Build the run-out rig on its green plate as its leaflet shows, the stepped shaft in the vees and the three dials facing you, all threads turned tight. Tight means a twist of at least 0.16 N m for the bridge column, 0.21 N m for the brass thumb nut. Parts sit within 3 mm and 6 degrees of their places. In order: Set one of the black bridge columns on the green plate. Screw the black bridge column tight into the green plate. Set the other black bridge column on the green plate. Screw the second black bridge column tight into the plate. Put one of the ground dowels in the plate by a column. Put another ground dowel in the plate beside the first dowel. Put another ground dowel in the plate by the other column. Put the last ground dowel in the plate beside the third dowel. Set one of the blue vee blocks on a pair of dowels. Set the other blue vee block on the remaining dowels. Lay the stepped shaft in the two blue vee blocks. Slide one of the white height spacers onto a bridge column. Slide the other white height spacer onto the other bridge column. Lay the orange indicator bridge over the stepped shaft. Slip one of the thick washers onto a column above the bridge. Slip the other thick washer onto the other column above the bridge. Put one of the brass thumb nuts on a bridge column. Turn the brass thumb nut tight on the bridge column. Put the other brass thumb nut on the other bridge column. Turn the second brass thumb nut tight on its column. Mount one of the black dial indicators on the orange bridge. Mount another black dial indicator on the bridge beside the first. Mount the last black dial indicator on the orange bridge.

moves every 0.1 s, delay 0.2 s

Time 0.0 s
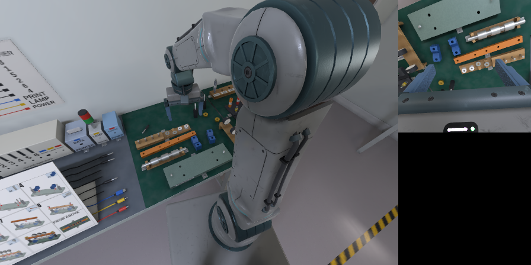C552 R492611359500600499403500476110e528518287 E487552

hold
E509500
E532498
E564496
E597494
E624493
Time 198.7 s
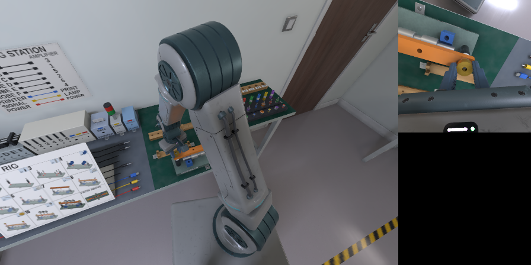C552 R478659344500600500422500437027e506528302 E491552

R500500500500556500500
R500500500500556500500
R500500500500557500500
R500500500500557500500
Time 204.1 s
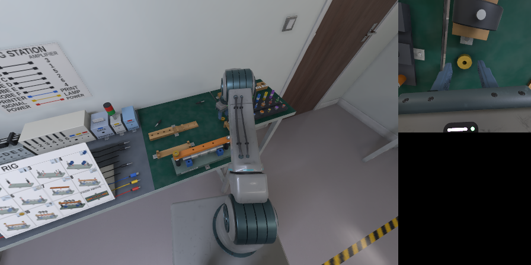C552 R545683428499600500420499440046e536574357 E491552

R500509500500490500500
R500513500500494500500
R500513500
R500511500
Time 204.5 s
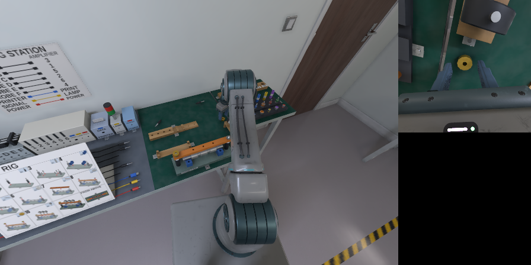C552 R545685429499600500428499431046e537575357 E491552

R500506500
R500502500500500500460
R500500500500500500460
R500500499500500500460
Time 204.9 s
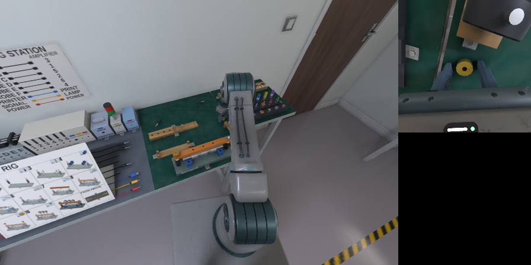C552 R545689429500600499429499430046e537578358 E491552

R500500500501500500490
R500498500500500500490
R500488500500500500490
R500474500
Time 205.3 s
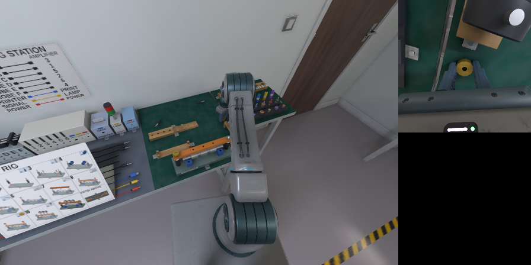C552 R545689428499600500429499430029e538578358 E491552

R500456499500499500500
R500445497500496500500e496467484
R500443489500487500500
R500448479500477500500
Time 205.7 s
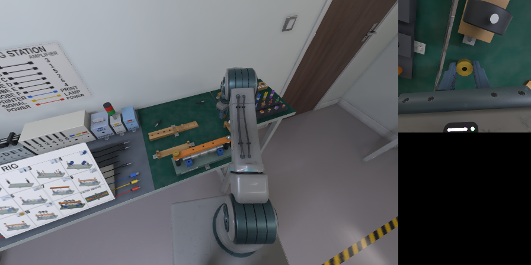C552 R544679428499600500429500429029e537571355 E491552

R500458469499466500500
R500468463499459500500
R499477460499454500500
R499482458500452500500
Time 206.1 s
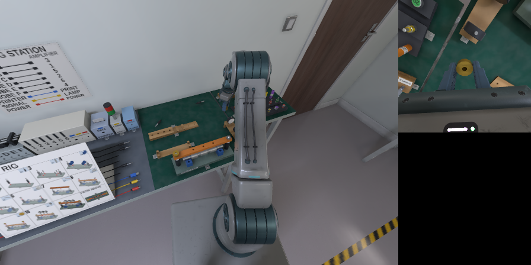C552 R545657420499600500456500410029e539553345 E491552

R500486457500451500500
R500489457500451500500
R499490457499451500500
R499491457499451500500
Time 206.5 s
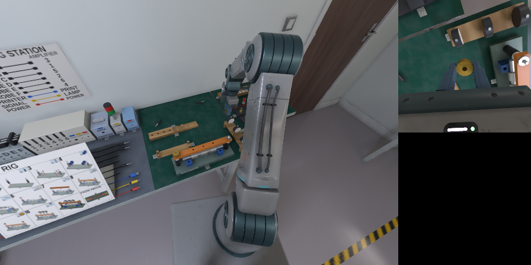C552 R544648402500600500524500403029e545539330 E491552

R499493457500450500500
R500498457500451500500
R500508462500457500500
R499517469499465500500
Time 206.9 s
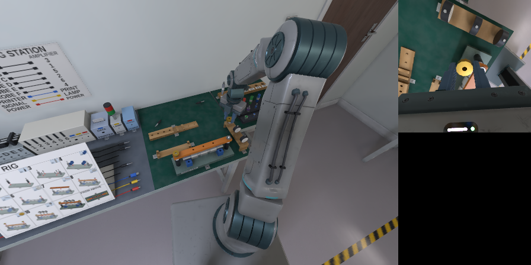C552 R544645384500600500583500444029e550530317 E491552

R499521481499477500500
R499520492500489500500e512506509
R500512498
R501504499
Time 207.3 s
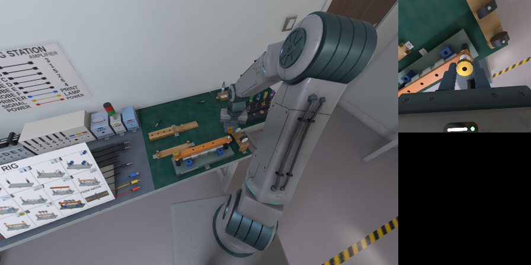C552 R544651371500600499600500493029e553528312 E491552

R500500499500500500500
hold
hold
R500502500
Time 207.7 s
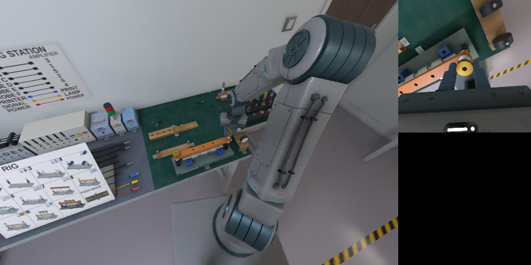C552 R544654370500600500600500496029e556529314 E491552

R500504500
R500505500
R500505500
R500506500
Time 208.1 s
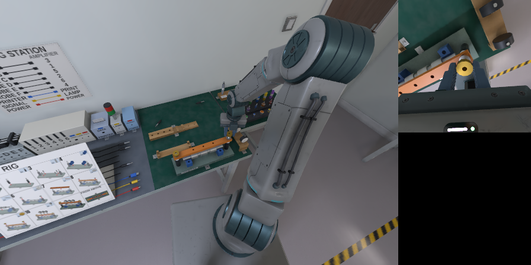C552 R544655370500600500600500496029e556530315 E491552

R500506500
R500505500
R500504500
hold
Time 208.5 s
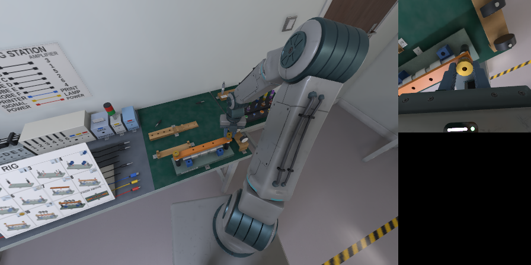C552 R544658370500600499600500496029e556531316 E491552

R500500500
hold
hold
hold
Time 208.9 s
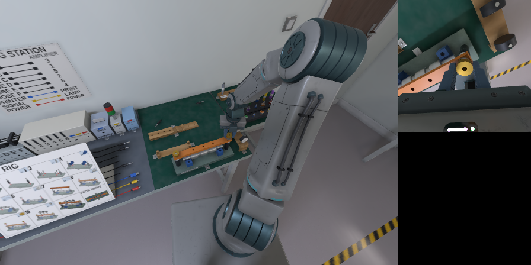C552 R544658370500600500600500496029e556531317 E491552

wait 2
R500500500500504500500
R499500500500524500500
R499500500500546500500
R499500500500557500500
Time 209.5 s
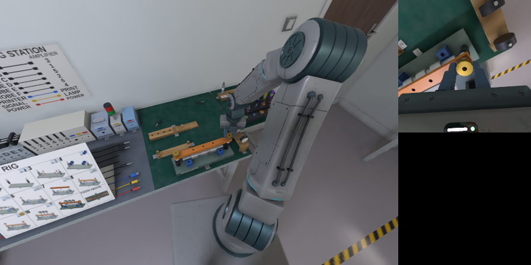C552 R544658370500600500600500494029e556531317 E491552

R500500500500559500500
R500500500500559500500
R500500500500559500500
R500500500500559500500
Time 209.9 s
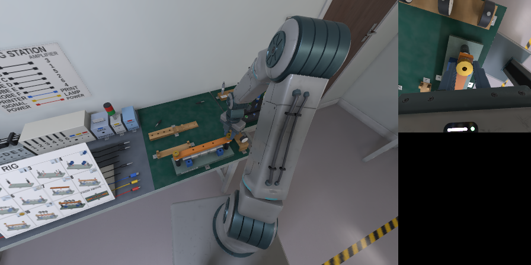C552 R544658370500600500559500419029e550530317 E491552

R500500500500559500500
R500500500500559500500
R500500500500559500500
R500500500500558500500
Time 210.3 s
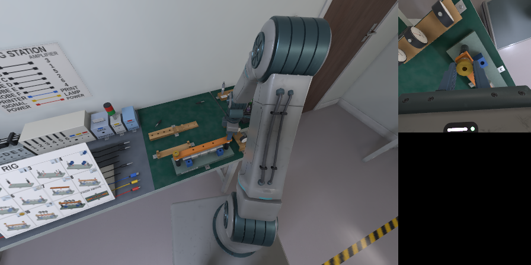C552 R544658370500600500487500401029e543530317 E491552

R500500500500558500500
R500500500500559500500
R500500500500559500500
R500500500500559500500
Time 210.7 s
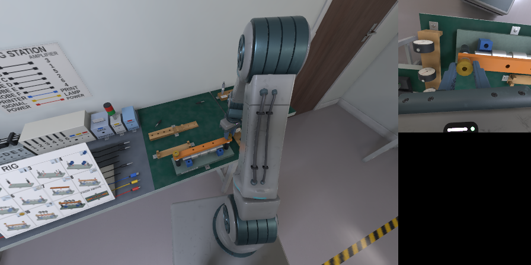C552 R544658371500600500410499456029e536530318 E491552

R500500500500559500500e479503502
R500500500500559500500
R500500500500558500500
R500500499500558500500
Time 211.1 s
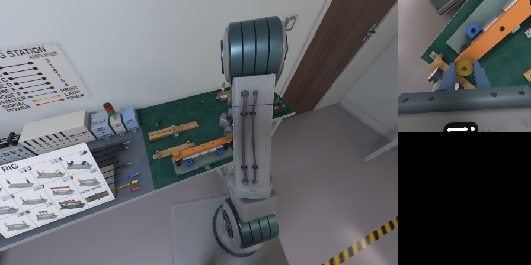C552 R544658371499600500409500541029e528531318 E491552

R500500499500559500500
R500500500500559500500
R500500500500559500500
R500500500500559500500
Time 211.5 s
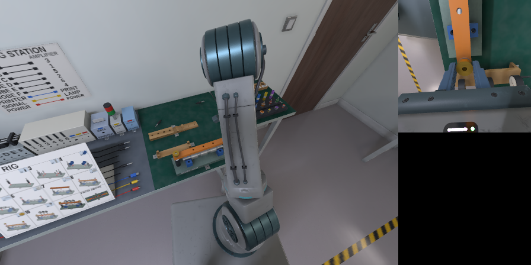C552 R544659370499600500473500596029e520532319 E491552

R499500500500558500500
R499500500500558500500
R500500500500559500500
R500500500500559500500
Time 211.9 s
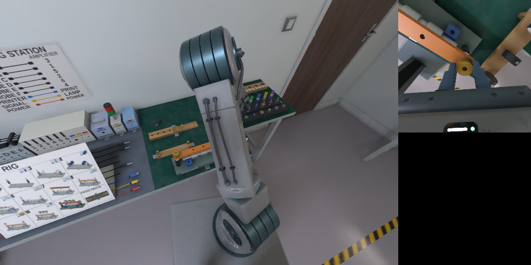C552 R543659370499600500556501583029e511536320 E491552

R500500500500559500500
R500500500500559500500
R500500500500559500500e473519504
R500500500500559500500
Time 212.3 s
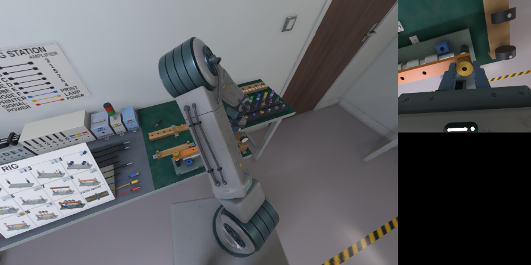C552 R543659370499600500600501510029e501541321 E491552

R500500500500555500500
R500500500500534500500
R500500500500512500500
hold
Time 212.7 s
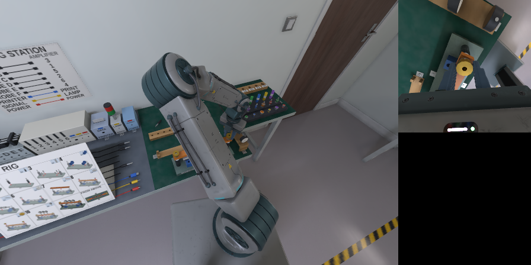C552 R543659371498600500576501435029e490549322 E491552

hold
R500500500500500500510
hold
hold
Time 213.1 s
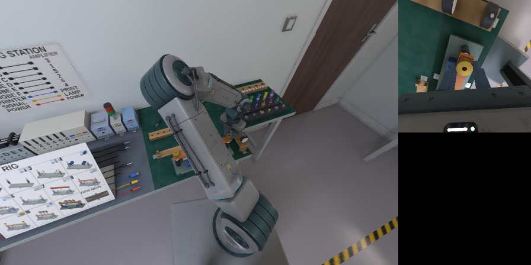C552 R543659371499600500573501432029e489550323 E491552

hold
R500500500500488500500
R500500500500465500500
R501500500500449500500
R501500500500444500500
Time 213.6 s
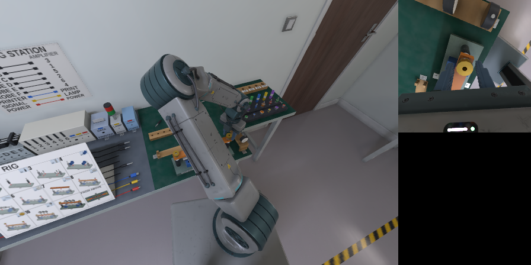C552 R543659371498600500577501436039e490549322 E491552

R500500500500444500500
R500500500500444500500
R500500500500443500500e520488497
R500500500500443500500
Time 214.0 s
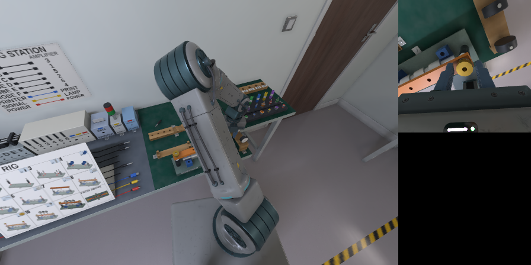C552 R543659371499600500599501510039e499542321 E491552

R499500500500444500500
R500499500500444500500
R501499500500443500500
R500500500500443500500
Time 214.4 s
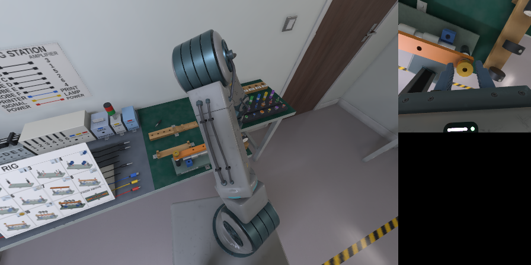C552 R543659371499600500559501581039e509537320 E491552

R500500500500444500500
R500500499500444500500
R500500500500444500500
R500499500500444500500
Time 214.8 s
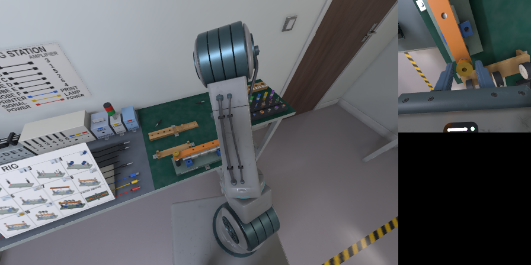C552 R543659371499600500479500598039e518533319 E491552

R500499500500444500500e515497499
R500500500499443500500
R500500500500443500500
R500500500500444500500
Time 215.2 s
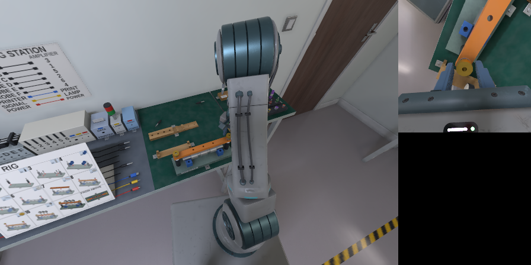C552 R543659370499600500413499550039e526531318 E491552

R500500499500444500500
R500500500500444500500
R500500500500444500500
R500499500500443500500
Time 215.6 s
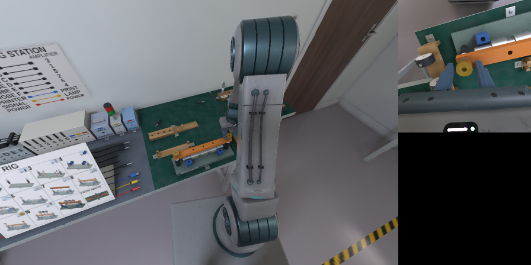C552 R544659370500600500405500468039e533530318 E491552

R500500500500443500500
R500500500500444500500
R500500500500444500500
R500500500500444500500e513501499
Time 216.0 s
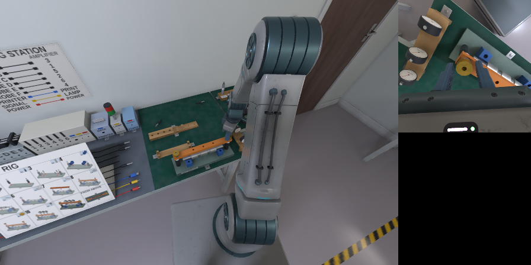C552 R544659370500600500461500408039e541530318 E491552

R500500500500456500461
R500500500500478500500
hold
hold
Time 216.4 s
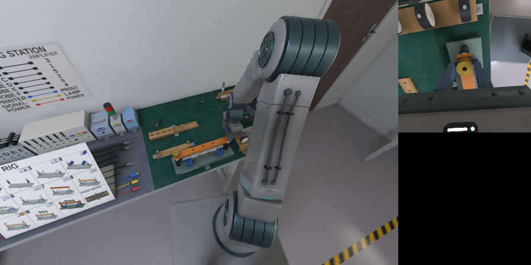C552 R544659370500600499536499407028e546530317 E491552

R500500500500514500500
R500500500500536500500
R500500500500551500500
R500500500500556500500
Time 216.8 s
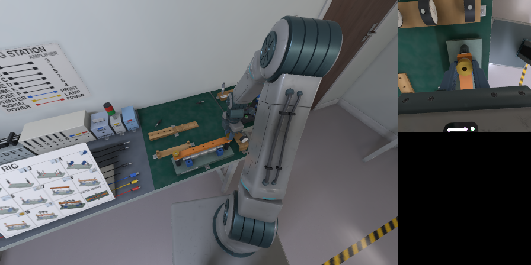C552 R544659370500600499534500406027e546530317 E491552

R500500500500556500500
R500500500500556500500
R500500500500557500500
R500500500500557500500
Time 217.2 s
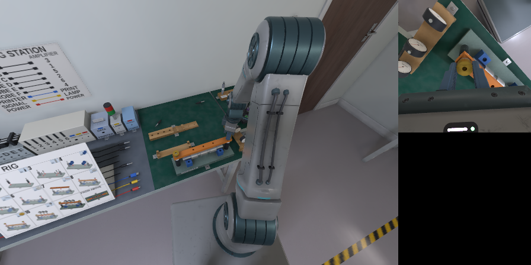C552 R544659370500600500457500410027e540530318 E491552

R500500499500557500500
R500500499500556500500
R500500499500556500500
R500500499500557500500
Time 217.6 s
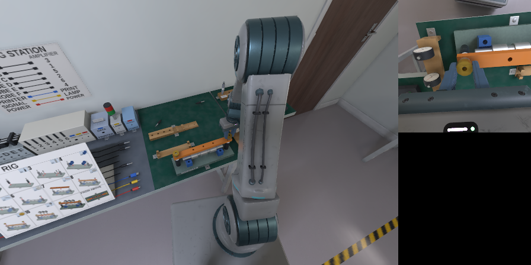C552 R544659371500600500407500462027e533530318 E491552

R500500499500557500500e479503502
R500500499500556500500
R499500499500556500500
R499500499500557500500
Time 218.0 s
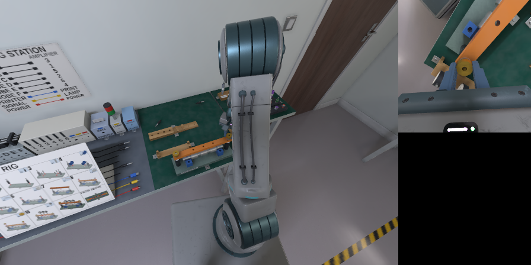C552 R544659371499600500415500553027e526531319 E491552

R499500499500557500500
R499500500500556500500
R499500500500556500500
R499500500500557500500
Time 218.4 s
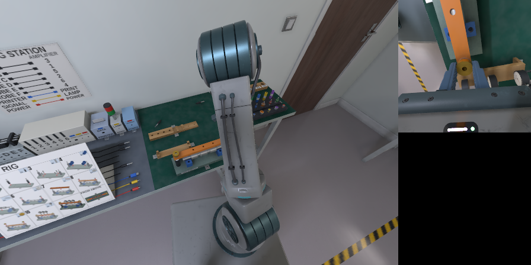C552 R543659370499600500473500596027e517533319 E491552

R499500500500557500500
R499500500500556500500
R499500500500556500500
R499500500500557500500
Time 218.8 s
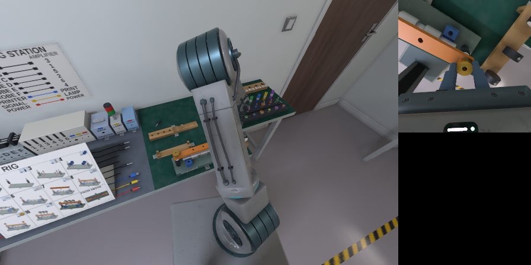C552 R543659370499600500554501584027e508537320 E491552

R500500500500557500500
R500500500500556500500
R500500500500556500500
R500500500500557500500e476520504
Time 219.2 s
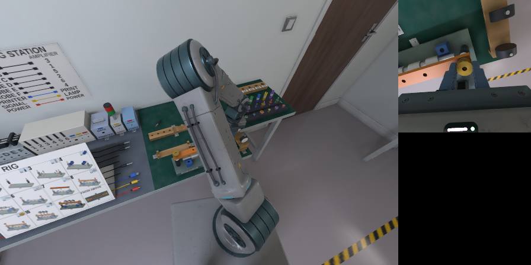C552 R543659370499600500599501516027e498542321 E491552

R500500501500544500500
R500500500500522500500
hold
hold
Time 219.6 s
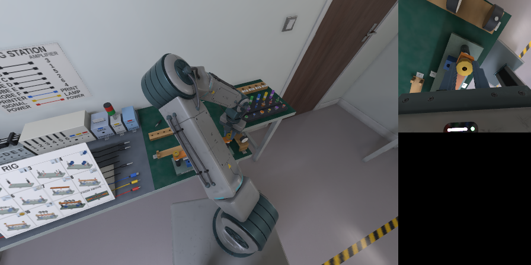C552 R543659370499600500576501435027e489550323 E491552

R500500500500499500512
hold
hold
hold
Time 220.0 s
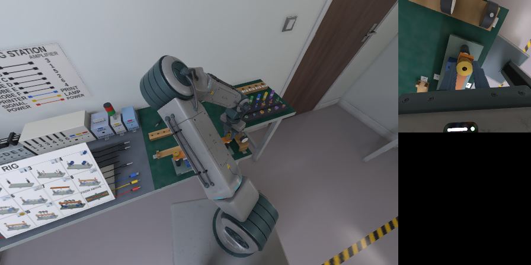C552 R543659371499600500572501431027e489550323 E491552

R501500500500496500500
R500500500500475500500
R500500500500453500500
R500499500500442500500
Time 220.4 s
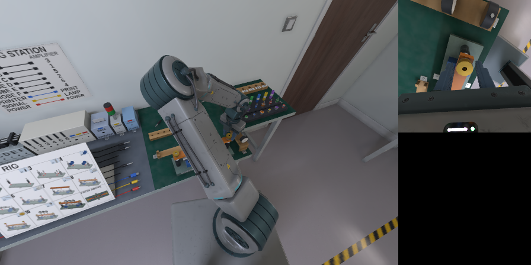C552 R543659371499600500574501433039e489550323 E491552

R500499500500440500500
R500500500500439500500e523485497
R500500500500440500500
R500500500500440500500
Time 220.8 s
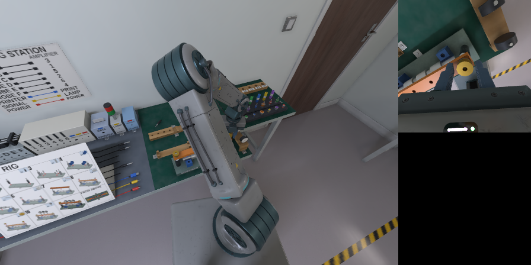C552 R543659371499600500600501493039e498543321 E491552

R501499500500440500500
R501500500500440500500
R500500500500439500500
R499500500500439500500
